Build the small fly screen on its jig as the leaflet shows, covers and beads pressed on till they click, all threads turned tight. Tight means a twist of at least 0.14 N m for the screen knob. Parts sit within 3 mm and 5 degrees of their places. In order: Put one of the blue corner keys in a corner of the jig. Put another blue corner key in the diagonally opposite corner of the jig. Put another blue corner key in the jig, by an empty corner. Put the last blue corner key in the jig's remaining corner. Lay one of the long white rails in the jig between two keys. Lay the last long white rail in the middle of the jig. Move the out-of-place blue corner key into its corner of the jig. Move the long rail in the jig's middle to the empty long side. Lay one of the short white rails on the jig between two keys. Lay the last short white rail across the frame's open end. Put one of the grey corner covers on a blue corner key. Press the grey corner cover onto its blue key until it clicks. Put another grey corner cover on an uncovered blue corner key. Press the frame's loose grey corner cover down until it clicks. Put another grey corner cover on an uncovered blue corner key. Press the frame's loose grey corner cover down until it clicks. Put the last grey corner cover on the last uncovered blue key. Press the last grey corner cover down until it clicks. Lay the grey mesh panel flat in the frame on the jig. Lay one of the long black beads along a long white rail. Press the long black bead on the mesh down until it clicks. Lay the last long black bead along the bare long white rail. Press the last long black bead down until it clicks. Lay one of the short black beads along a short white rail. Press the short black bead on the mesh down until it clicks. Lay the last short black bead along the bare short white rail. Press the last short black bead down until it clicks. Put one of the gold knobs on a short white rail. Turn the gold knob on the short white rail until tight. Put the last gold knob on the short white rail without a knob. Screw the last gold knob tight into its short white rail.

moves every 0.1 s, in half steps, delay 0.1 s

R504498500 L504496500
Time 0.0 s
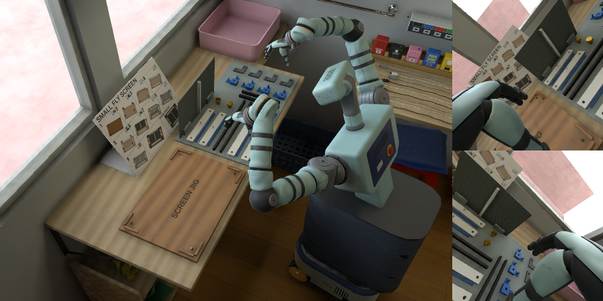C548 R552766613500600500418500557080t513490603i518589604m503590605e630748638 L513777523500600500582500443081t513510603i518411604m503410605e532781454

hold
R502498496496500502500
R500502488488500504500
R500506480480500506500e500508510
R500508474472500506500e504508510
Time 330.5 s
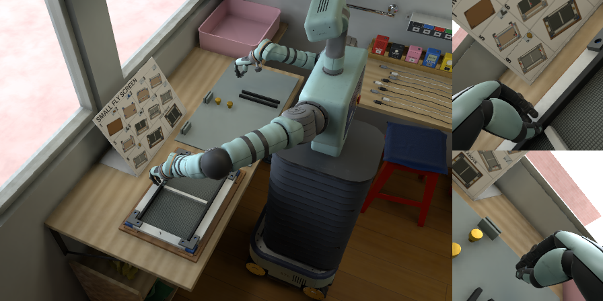C548 R516811645490599504410490541000t513537604i518544605m504541605e608798651 L438828505500600501588500453004t513470605i518453606m503454606e495736452

Lt500495500
Lt500498499i499503499m500502499
Lt500493498i499506498m500503499
Ri500498499 Lt500495498i499503499m500502499
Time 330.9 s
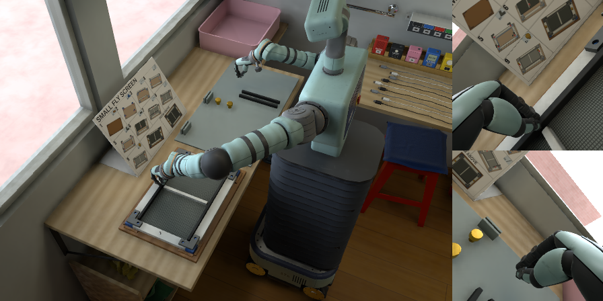C548 R516811645490599504410489541000t513537604i518545606m504541605e608798651 L439829505500600500588500453000t513466605i518458605m503458606e495736452

hold
Ri500498499 L502498500
L502504500
L502508500t501495499i500503499
L502510500
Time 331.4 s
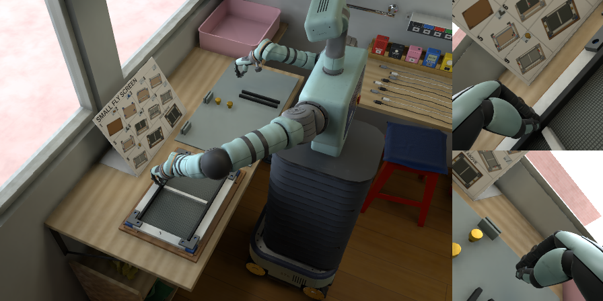C548 R516811645490599504410489541000t513537604i518544606m504541605e608798651 L439829505500600500588500453000t512466604i517458605m503459605e495736452

L502512500
L504514500t501494498
L504516500t502490496i500505498m500501499
Lt502487495i499507497m500502499
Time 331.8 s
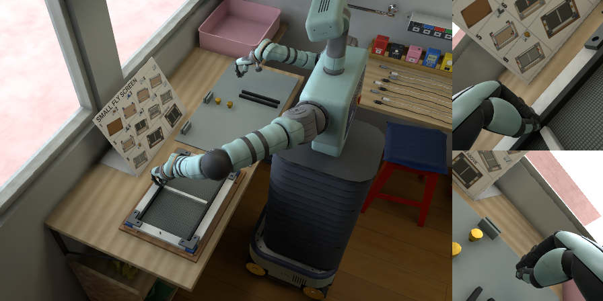C548 R517811645490599504410489541000t513537604i518544606m504541605e608798651 L439830505500600500588501453000t512466605i517459605m503460604e494737452

Lt502485494i499508496m501503498
Lt503485494i499509496m501505498
Lt503484494m501503498
R502498496500492500500t500501499m500501500 L506500502m500504498
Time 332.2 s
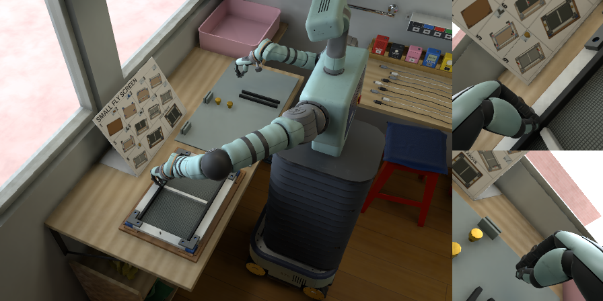C548 R516811645490599504410489541000t513537604i518544606m504541605e608798651 L438830506499600501588501453000t511465604i517460605m504460604e494738452

R508502494500478500500t500495500i500503500m500506500 L508470510
R514506494500468498500t500489500i500509500m500512500 L512444528500500500500t503485494m500504498
R518508492500462498500t500487501i500511500m500513501 L526438556502498504500t503486494
R520506492500462498500i500509500 L536446580502496508500t503487494i498509496
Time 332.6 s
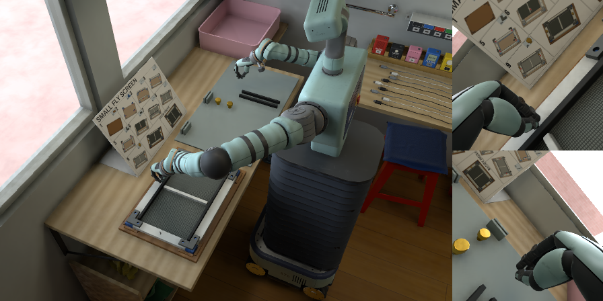C548 R517812644491600503405490528001t513533604i518547605m504546605e612796653 L439825508500600500588500453000t512463604i518459605m504460604e495734452

R518506494498462498500i500504500m500505500 L536456588502494508500e482498530
R514508492498462498500 L534466586504494506500t503485494i499510496e478500538
R514508492500464498500 L528472576504496506500i500511495
R514510492500464498500 L524478560502498504500t502491497i500507497m500502499
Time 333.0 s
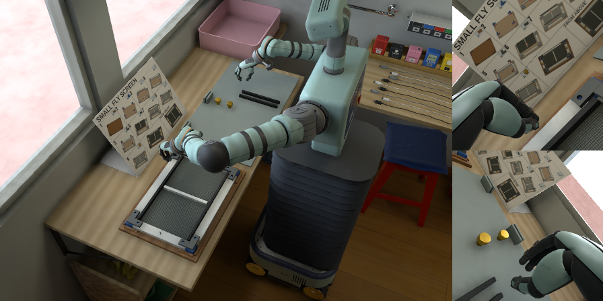C548 R521814642492600500400492499019t513523604i518555605m504555605e617790657 L447815527495600502590506457000t511464604i516458605m504460604e492733456

R514508490500462498500 L520480546502498504500t501499499i501502499m499500500
R516508490500462498500 L514486528
R516508490500462496500e498490510 L508492512i501502499
R514508490502462496500
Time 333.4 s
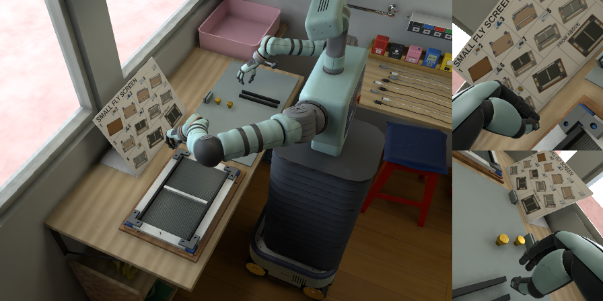C548 R524817640494600498405493471020t513523604i518555605m504556605e620786660 L451811537492600504590509458000t512465604i518458605m503459605e489734462

R514506490502462498500
R514506492502464498500 Lm501500500
R514510492502464498500
R514510490500462498500 Lm501501500
